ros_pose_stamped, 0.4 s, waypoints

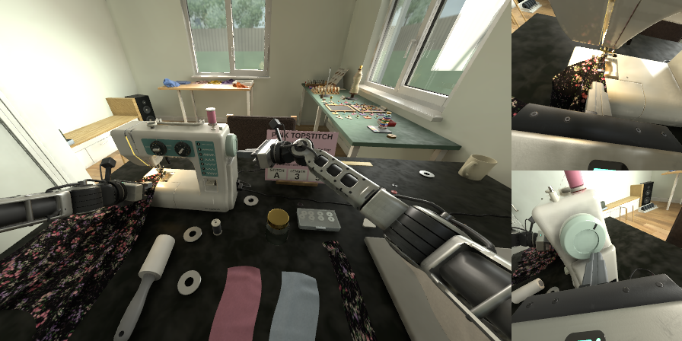R 625 107 201, 33 91 -25, 94 -34 0, 0. L 559 439 93, 87 0 -50, -3 -100 -5, 0. Base. Head 6 34. Camera 127 7 478, 82 8 -56, 10 -99 0
right_pose: {position: {x: 0.6255, y: 0.1075, z: 0.2009}, orientation: {x: -0.647, y: -0.455, z: -0.502, w: 0.350}}
right_gripper: {position: 0.0000}
left_pose: {position: {x: 0.5592, y: 0.4390, z: 0.0928}, orientation: {x: -0.865, y: 0.024, z: -0.501, w: 0.015}}
left_gripper: {position: 0.0000}
base: {forward: 0.0000, left: 0.0000, turn_left: 0.000}
head: {pan: 0.100, tilt: 0.601}

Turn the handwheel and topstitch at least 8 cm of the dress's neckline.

right_pose: {position: {x: 0.6521, y: 0.1124, z: 0.2266}, orientation: {x: -0.649, y: -0.456, z: -0.500, w: 0.348}}
right_gripper: {position: 0.0003}
left_pose: {position: {x: 0.5601, y: 0.4401, z: 0.0908}, orientation: {x: -0.866, y: 0.024, z: -0.500, w: 0.014}}
left_gripper: {position: 0.0002}
base: {forward: 0.0002, left: 0.0001, turn_left: 0.000}
head: {pan: 0.100, tilt: 0.599}
